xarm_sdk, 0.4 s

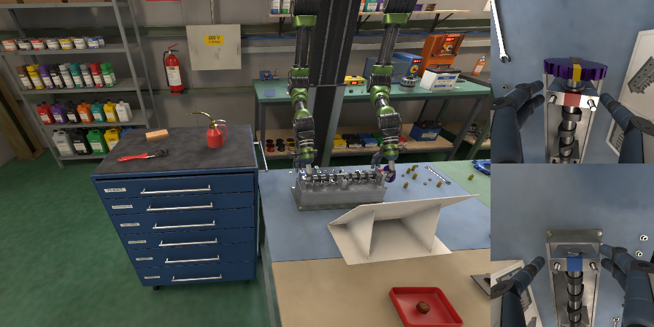R 517 -273 150, 1 -2 -100, -100 -8 -1, 83, tips 0 -51 145, 12 48 147, -12 51 146. L 512 102 146, -1 -1 -100, 100 1 -1, 84, tips 0 51 146, 12 -51 147, -12 -49 147. Base. Camera 1370 -577 802, -83 4 -56, 6 100 -2
right.set_servo_cartesian([517.0, -272.8, 150.2, -179.6, -1.3, -85.2])
right.set_gripper_position(559)
right.move_thumb(0.0, -50.5, 145.4)
right.move_index(11.5, 47.8, 146.9)
right.move_middle(-11.5, 51.2, 146.3)
left.set_servo_cartesian([511.8, 101.8, 146.0, -179.6, 0.7, 90.6])
left.set_gripper_position(565)
left.move_thumb(0.0, 51.0, 145.5)
left.move_index(11.5, -50.6, 146.7)
left.move_middle(-11.5, -49.3, 146.7)
base.move(0.0, 0.0, 0.0)

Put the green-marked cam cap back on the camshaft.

right.set_servo_cartesian([516.2, -271.8, 159.3, -179.6, -1.3, -85.2])
right.set_gripper_position(567)
right.move_thumb(0.0, -50.5, 145.3)
right.move_index(11.5, 49.7, 146.0)
right.move_middle(-11.5, 49.4, 146.3)
left.set_servo_cartesian([512.7, 101.4, 156.2, -179.6, 0.7, 90.6])
left.set_gripper_position(578)
left.move_thumb(0.0, 51.5, 145.2)
left.move_index(11.5, -51.7, 146.4)
left.move_middle(-11.5, -51.0, 146.4)
